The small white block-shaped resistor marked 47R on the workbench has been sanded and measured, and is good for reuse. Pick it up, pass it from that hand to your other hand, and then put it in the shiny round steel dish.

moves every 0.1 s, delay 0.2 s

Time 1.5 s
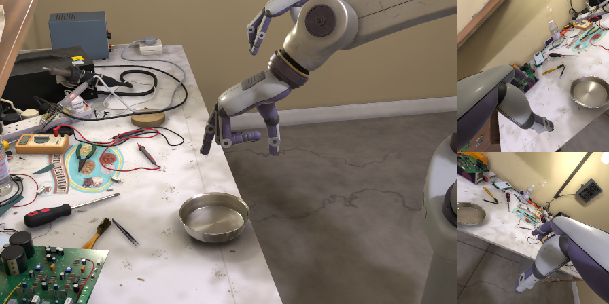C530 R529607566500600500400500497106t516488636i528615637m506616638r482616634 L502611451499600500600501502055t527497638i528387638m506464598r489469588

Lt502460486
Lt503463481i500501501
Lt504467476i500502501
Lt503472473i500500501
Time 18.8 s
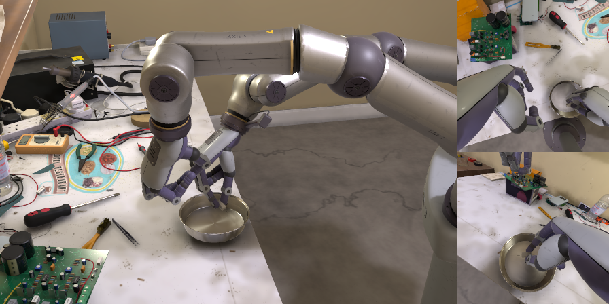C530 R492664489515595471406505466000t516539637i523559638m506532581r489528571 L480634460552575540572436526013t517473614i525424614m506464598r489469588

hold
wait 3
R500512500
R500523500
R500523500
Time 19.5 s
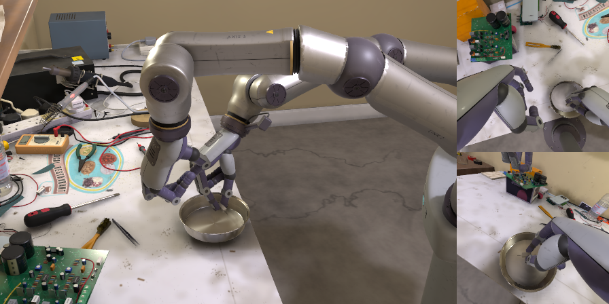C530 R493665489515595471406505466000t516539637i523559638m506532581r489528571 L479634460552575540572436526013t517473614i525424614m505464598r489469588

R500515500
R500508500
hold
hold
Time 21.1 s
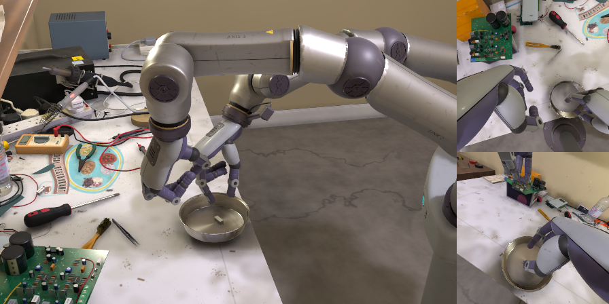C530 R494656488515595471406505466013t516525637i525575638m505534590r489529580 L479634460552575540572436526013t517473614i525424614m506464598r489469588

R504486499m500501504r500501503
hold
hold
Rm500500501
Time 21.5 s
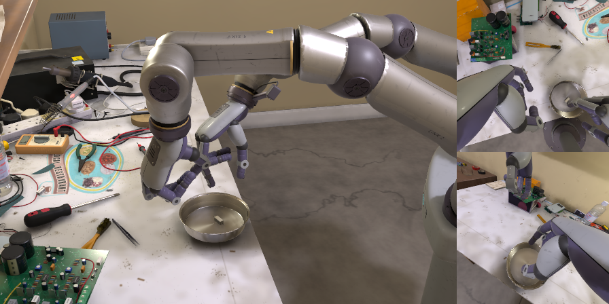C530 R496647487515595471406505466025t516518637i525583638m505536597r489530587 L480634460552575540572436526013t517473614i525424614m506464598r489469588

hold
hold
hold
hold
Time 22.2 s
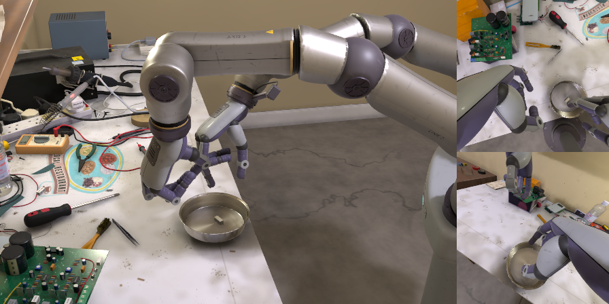C530 R496648487515595471406505466026t516518637i525584638m505536599r489531588 L479634460552575540572436526013t517473614i525424614m506464598r489469588

done
